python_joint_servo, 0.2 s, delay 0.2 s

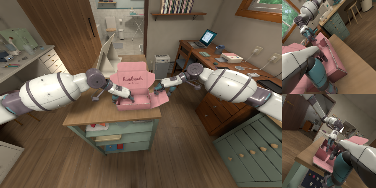R joints 81 61 -61 103 126 -57 -68, 645 -180 55, 1 39 -92, 2 92 39, 28, tips 23 20 139, 26 82 135, 8 54 93. L joints 96 50 -78 114 83 -54 -34, 640 64 22, 20 2 -98, 0 100 2, 68, tips 21 2 153, 21 -118 154, 8 -55 93. Torso joints 429. Base. Head -6 46. Camera 217 -8 524, 69 -7 -72, -11 -99 0
right.servo_j([1.409, 1.065, -1.061, 1.797, 2.194, -0.993, -1.194])
right.gripper.move(0.028)
right.move_thumb(0.023, 0.020, 0.139)
right.move_index(0.026, 0.082, 0.135)
right.move_middle(0.008, 0.054, 0.093)
left.servo_j([1.669, 0.868, -1.369, 1.997, 1.457, -0.943, -0.591])
left.gripper.move(0.068)
left.move_thumb(0.021, 0.002, 0.153)
left.move_index(0.021, -0.118, 0.154)
left.move_middle(0.008, -0.055, 0.093)
torso.move(0.429)
base.move(0.000, 0.000, 0.000)
head.move(-0.105, 0.803)

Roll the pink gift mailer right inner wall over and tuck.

right.servo_j([1.409, 1.073, -1.054, 1.787, 2.196, -1.011, -1.201])
right.gripper.move(0.024)
right.move_thumb(0.023, 0.020, 0.140)
right.move_index(0.027, 0.074, 0.135)
left.servo_j([1.677, 0.849, -1.388, 1.987, 1.430, -0.974, -0.574])
left.move_thumb(0.022, 0.002, 0.153)
left.move_index(0.025, -0.118, 0.155)
left.move_middle(0.009, -0.055, 0.094)
head.move(-0.107, 0.803)
